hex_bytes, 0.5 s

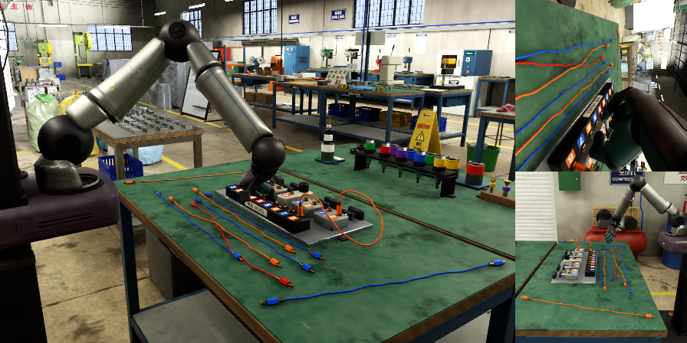R 21 389 1100, 43 75 50, -76 0 65, 9, tips 17 30 107, 18 65 108, 6 44 74, -10 40 66, -22 39 60. Base. Camera 510, 0 27 96, 100 0 0

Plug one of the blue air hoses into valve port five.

944837763636AE950AE7D800800800800800800800800800800800800800800800800800800
